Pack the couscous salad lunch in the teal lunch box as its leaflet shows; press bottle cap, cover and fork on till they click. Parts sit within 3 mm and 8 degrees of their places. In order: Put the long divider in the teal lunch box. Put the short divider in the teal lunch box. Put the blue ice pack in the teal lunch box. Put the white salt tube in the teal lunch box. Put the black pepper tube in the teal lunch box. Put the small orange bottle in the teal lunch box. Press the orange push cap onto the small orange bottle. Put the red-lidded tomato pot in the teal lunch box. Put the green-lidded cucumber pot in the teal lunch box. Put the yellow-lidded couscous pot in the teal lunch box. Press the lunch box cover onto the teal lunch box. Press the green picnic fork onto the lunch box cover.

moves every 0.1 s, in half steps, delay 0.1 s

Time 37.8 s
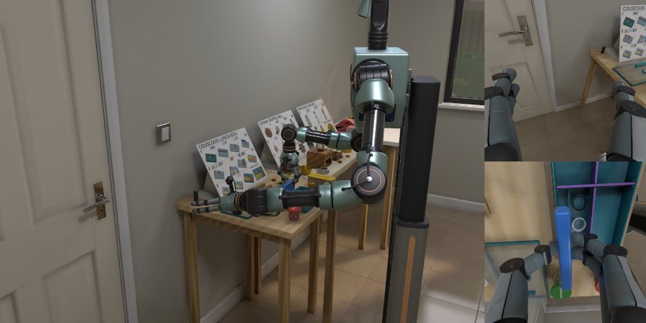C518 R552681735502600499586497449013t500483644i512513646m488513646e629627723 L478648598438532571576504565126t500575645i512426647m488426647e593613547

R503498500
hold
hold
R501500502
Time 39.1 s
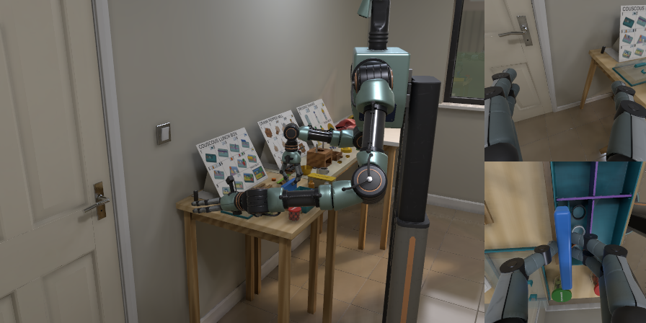C518 R555681739502600497586497448013t500483644i512513646m488513646e633626729 L479648598438532571576504565126t500575645i512426647m488426647e593613547

hold
hold
R503508500
R503520500
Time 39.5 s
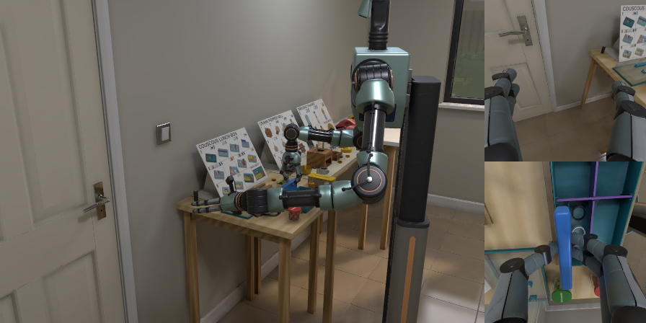C518 R555682739502600497586497448013t500483644i512513646m488513646e633626729 L479649598438532571576504565126t500575645i512426647m488426647e593613547

R503532500
R500536500
R500532500
R502524499
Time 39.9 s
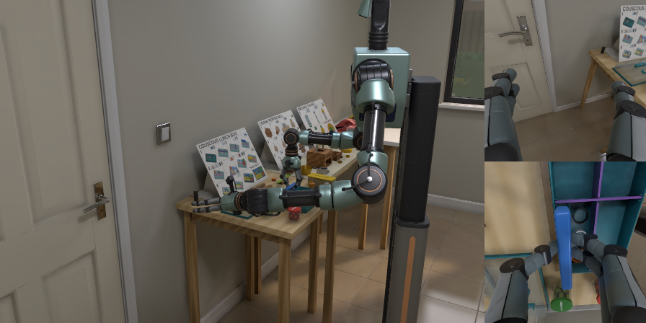C518 R555688739502600497586497448013t500483644i512513646m488513646e632626728 L479648598438532571576504565126t500575645i512426647m488426647e593613547

R504516499
R503510500
R503506500
hold
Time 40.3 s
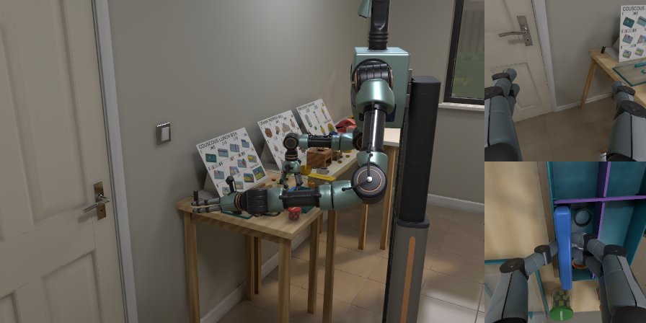C518 R555692739502600497586497448013t500483644i512513646m488513646e632626726 L479648598438532571576504565126t500575645i512426647m488426647e593613547

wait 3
Rt500518492i500486494m500485494
Rt500506498i500495498m500495498
Rt500499500i500501500m500501500
Rt500498500i500502500m500502500
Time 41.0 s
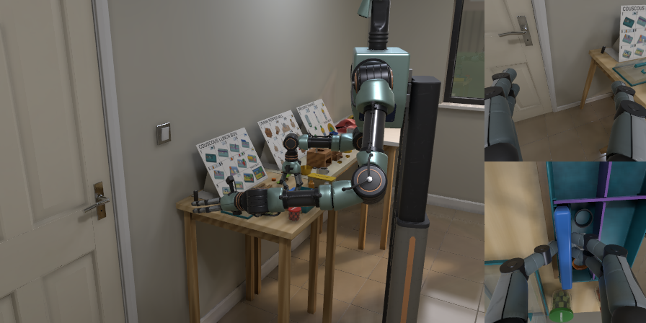C518 R555693739502600497586497448014t500483645i512514646m488514647e632626726 L479648598438532571576504565126t500575645i512426647m488426647e593613547

Rt500497500i500503500m500503500
Rt500496500i500504500m500504500
hold
Rt500499500i500504500m500505500
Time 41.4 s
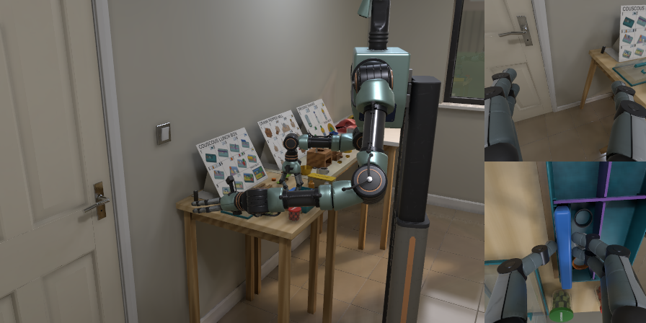C518 R555693739502600497586497448020t500480645i512517646m488517647e632626726 L479648598438532571576504565126t500575645i512426647m488426647e593613547

Ri500503500
Rt500499500
Ri500502500
hold
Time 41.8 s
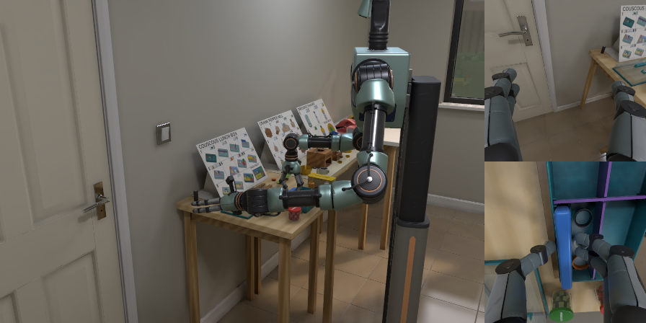C518 R555693739502600497586497448027t500477645i512521646m488522647e632626726 L479648598438532571576504565126t500575645i512426647m488426647e593613547

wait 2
R503474500501500502500t500498500i500502500m500502500
R507452502505502506500
R527460515515502519500
R552480531524504527500
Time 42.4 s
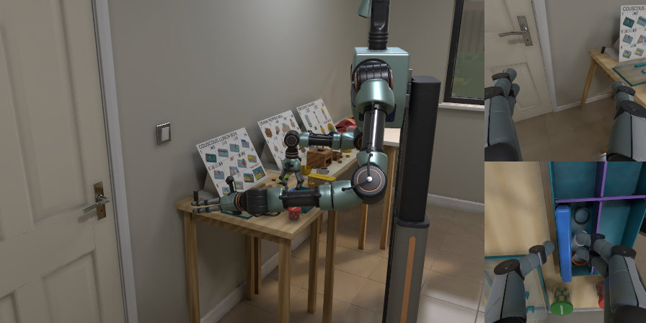C518 R555688740499600499585500448030t500476645i512523646m488523647e634626727 L478648598438532571576504565126t500575645i512426647m488426647e593613547

R577488547528502526500
R594490559527502519500
R603492565522500506500
R600496564515502493500
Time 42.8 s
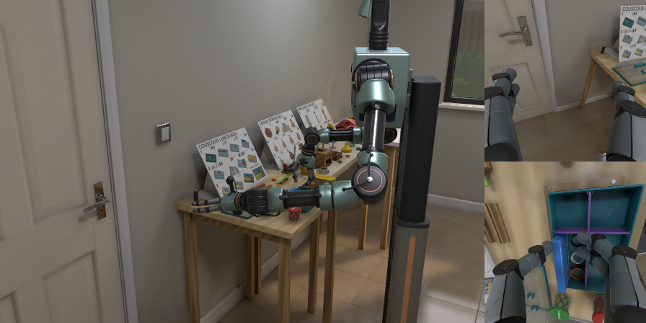C518 R569684749483597518582524449032t500475645i512524646m488524647e658617735 L479648598438532571576504565126t500575645i512426647m488426647e593613547

R597498564508504481500
R591500559502508470500
R577498551498514464500
R562496541492516463500
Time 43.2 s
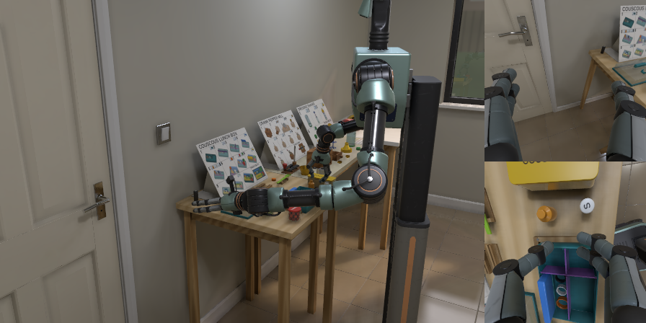C518 R590684763495597525584518448032t500475645i512524646m488524647e668600754 L479648598438532571576504565126t500575645i512426647m488426647e593614547

R538502524491514472500
R517510509494510482500
R506510501495506491500
hold
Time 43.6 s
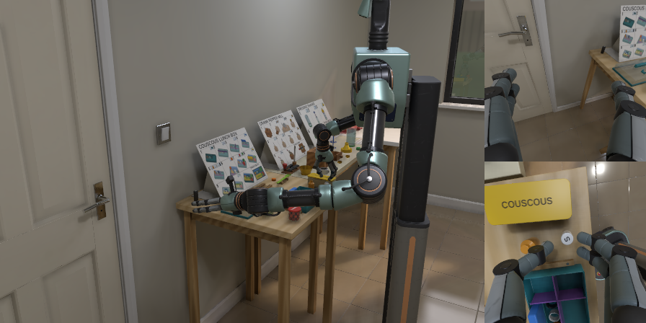C518 R599685768517597519580498440032t500475645i512524646m488524647e663597761 L479648598438532571576504565126t500575645i512426647m488426647e592614547

hold
hold
R504520502
R505542504
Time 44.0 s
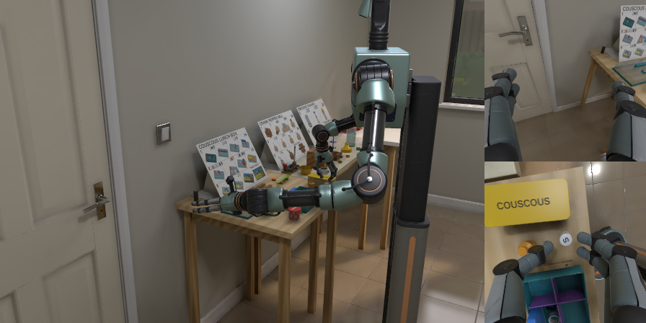C518 R600685768518597518579496439032t500475645i512524646m488524647e662598760 L479648598438532571576504565126t500575645i512426647m488426647e593614547

R504542502503498500500
R503530500
R502514499500500500500
R502504499
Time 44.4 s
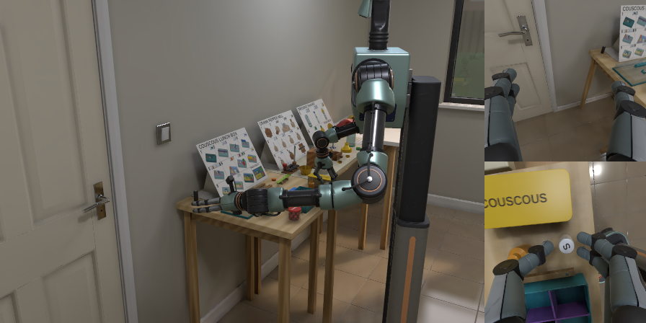C518 R600694769518596519580497439032t500475645i512524646m488524647e662605753 L479648598438532571576504565126t500575645i512426647m488426647e593614547

hold
hold
Rt500503500i500496500m500495500
Rt500504500i500495500
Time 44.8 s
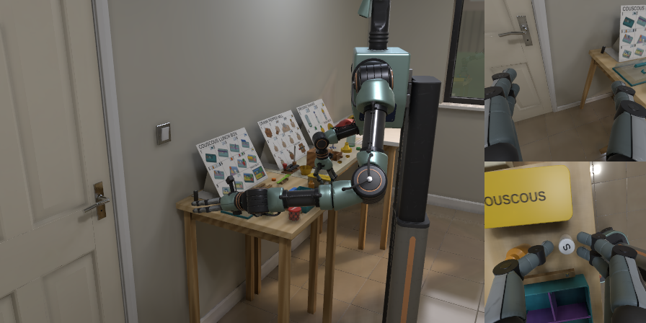C518 R600694769518597518579496439031t500475645i512524646m488524647e662606752 L479648598438532571576504565126t500575645i512426647m488426647e593614547

Rm500495500
Rt500504501i500495500m500494500
Rt500504501i500495500m500495500
Rt500504500m500494500
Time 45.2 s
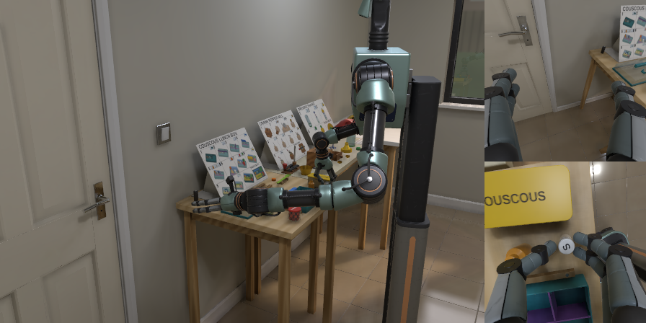C518 R600694769518597518579496439021t500480645i512518646m488517647e662605752 L479648598438532571576504565126t500575645i512426647m488426647e593614547

Rt500505500i500495500m500494500
Rt500506500i500495500m500494500
Rt500501500i500499500m500498500
Rt500505498i500497499m500496498
Rt500509495i500494497m500493496
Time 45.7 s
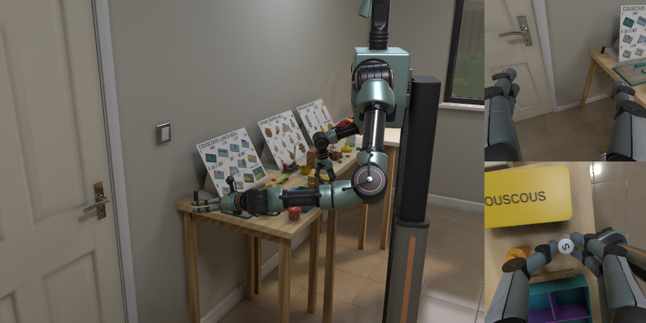C518 R600694769518597518579496439014t500483647i512515647m488514648e662605752 L479648598438532571576504565126t500575645i512426647m488426647e593614547

Rt500512495i500492497m500491496
hold
Ri500492497m500490497
hold
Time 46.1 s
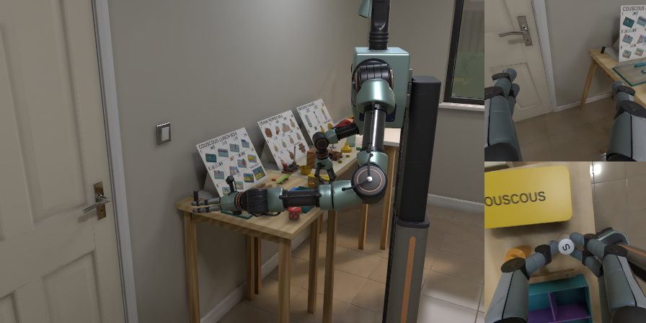C518 R600694769518597518579496439013t500484645i512514646m488513647e662605752 L479648598438532571576504565126t500575645i512426647m488426647e593614547

hold
R503478500501506502500
R500460500501514502500
R499464498501532502500
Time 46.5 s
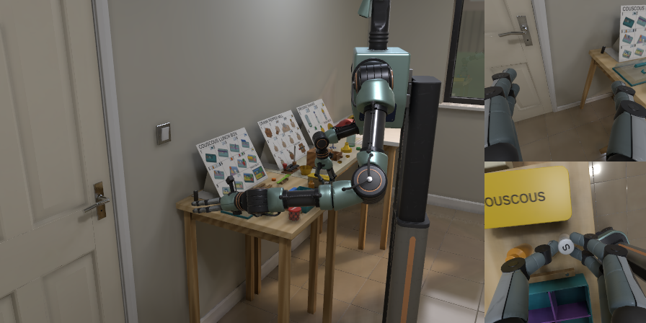C518 R600693769518597518578497438013t500484645i512514646m488513647e662604754 L479648598438532571576504565126t500575645i512426647m488426647e593614547

R496478495501548504500
R493482490502558506500
R490482487502562506500
R485482484502566506500
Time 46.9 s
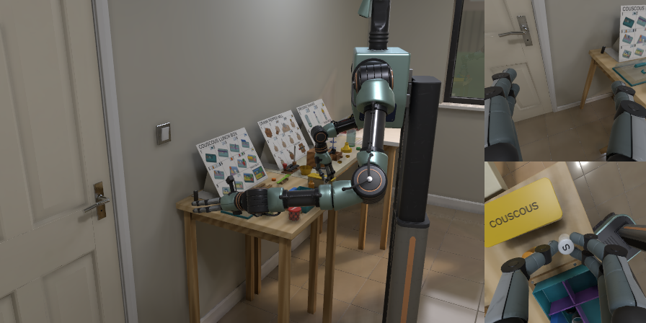C518 R599687768521597513555500417013t500484645i512514646m488513647e661600759 L479648598438532571576504565126t500575645i512426647m488426647e593614547

R484482482501566504500
R483482481501564504500
R481482479501564504500
R481484479501564504500
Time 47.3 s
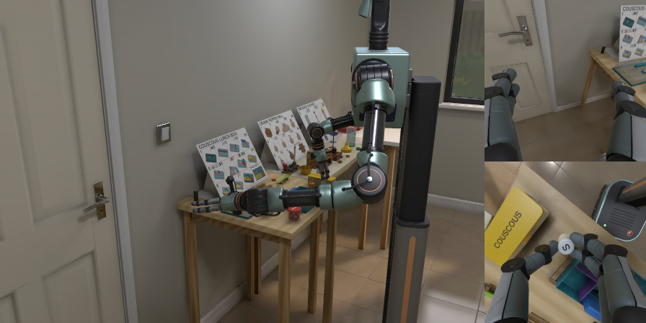C518 R595683764521598504510502400013t500484645i512514646m488513647e658600761 L479648598438532571576504565126t500575645i512426647m488426647e593614547

R480484480502564503500
R479484479502564503500
R479486479502564503500
R479490479504564505500
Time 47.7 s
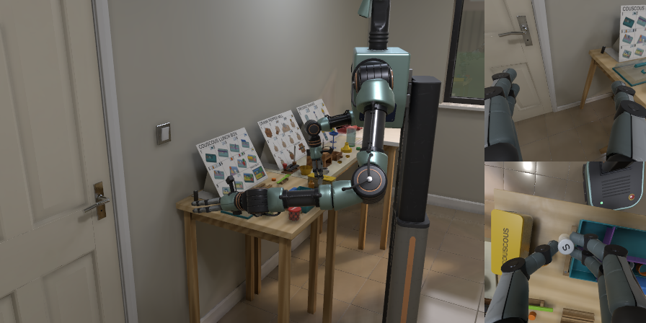C518 R590680759519598496463504407013t500484645i512514646m488513647e656600763 L479648598438532571576504565126t500575645i512426647m488426647e593614547

R479492479502564506500
R477496477501566504500
R477498477502566503500
R478500474501566504500
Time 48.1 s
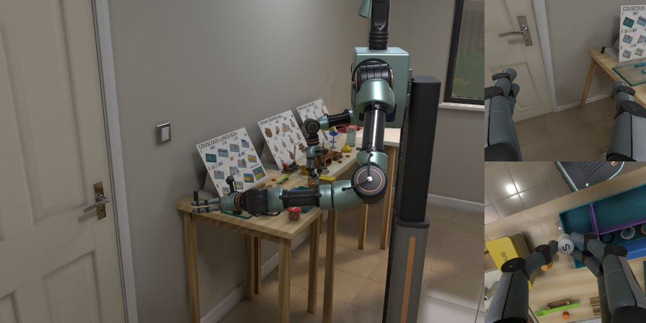C518 R586679755513599491428503430013t500484645i512514646m488513647e655601762 L479648598438532571576504565126t500575645i512426647m488426647e593613547

R479500476501564504500
R478500474501564504500
R476500475502562506500
R478500474501564504500
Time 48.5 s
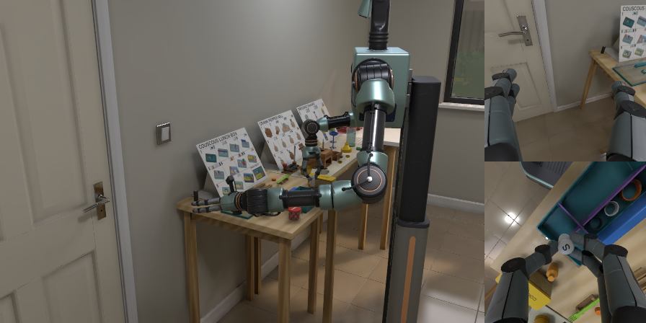C518 R580679749504599487402501478013t500484645i512514646m488513647e655604758 L479648598438532571576504565126t500575645i512426647m488426647e593614547

R478500474501566504500
R476500475501566504500
R477500477501564504500
R479498476501564504500
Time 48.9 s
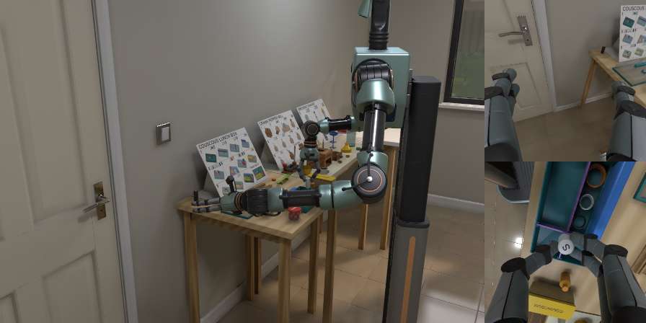C518 R574679744495599488403498526013t500484645i512514646m488513647e655609752 L479648598438532571576504565126t500575645i512426647m488426647e593613547

R480498477501564504500
R481496479500564507500
R481496479500564507500
R483496481499564506500
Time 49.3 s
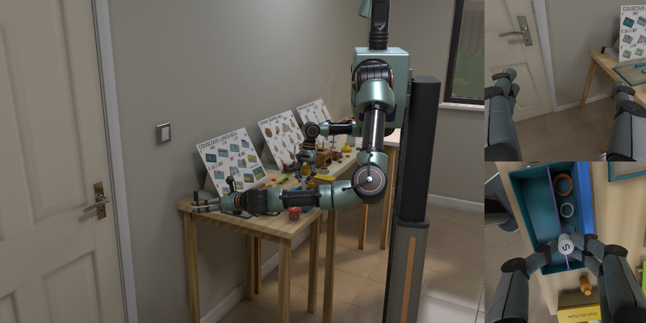C518 R569679739487599493426495567013t500484645i512514646m488513647e656614743 L479648598438532571576504565126t500575645i512426647m488426647e593614547

R483496481499564506500
R484496482499564506500
R484496482499564506500
R485494484498564507500
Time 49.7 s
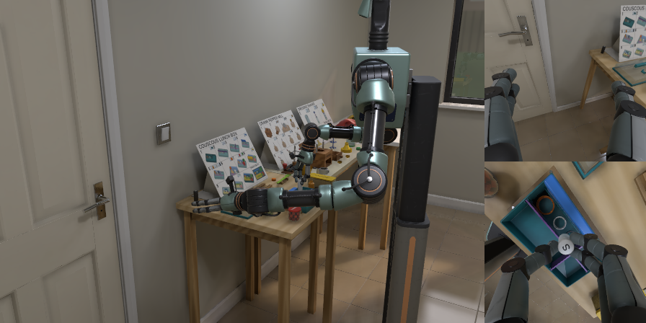C518 R564679735481598500466493594013t500484645i512514646m488513647e655620731 L479648598438532571576504565126t500575645i512426647m488426647e593614547

R487494487498564507500
R490494490499564506500
R493494490499562506500
R494494492500554507500
